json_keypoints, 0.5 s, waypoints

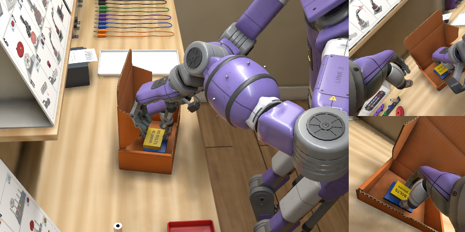R 432 76 44, 1 -1 -100, 100 -9 1, 42, tips 14 15 124, 20 73 125, 4 72 125, -12 72 122. L 422 217 203, 2 -1 -100, -97 25 -2, 21, tips 15 -29 125, 21 -64 126, 4 -65 125, -13 -65 121. Base. Camera 384 1090 909, 0 -79 -62, -100 -2 4
{"right": {"points": [430.3, 76.8, 163.5, 400.7, 78.7, 43.2, 462.5, 73.4, 43.9], "thumb": [14.2, 15.5, 124.3], "index": [20.5, 72.7, 124.9], "middle": [4.5, 72.2, 125.3], "ring": [-12.0, 71.8, 121.6]}, "left": {"points": [419.8, 217.2, 322.8, 402.0, 221.7, 202.4, 441.6, 211.4, 203.1], "thumb": [15.2, -28.7, 124.5], "index": [21.3, -64.4, 125.8], "middle": [4.4, -64.9, 125.3], "ring": [-12.6, -65.4, 121.4]}, "base": [0.0, 0.0, 0.000]}

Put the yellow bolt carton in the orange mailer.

{"right": {"points": [430.2, 75.0, 160.6, 397.9, 77.6, 40.2, 465.3, 72.0, 41.0], "thumb": [14.0, 12.0, 124.4], "index": [20.5, 76.2, 125.1], "middle": [4.4, 75.6, 125.5], "ring": [-12.1, 75.4, 121.7]}, "left": {"points": [419.9, 217.3, 322.5, 401.8, 221.8, 202.2, 441.8, 211.4, 202.9], "thumb": [15.3, -29.2, 124.9], "middle": [4.2, -64.9, 126.2], "ring": [-12.7, -66.2, 121.4]}}
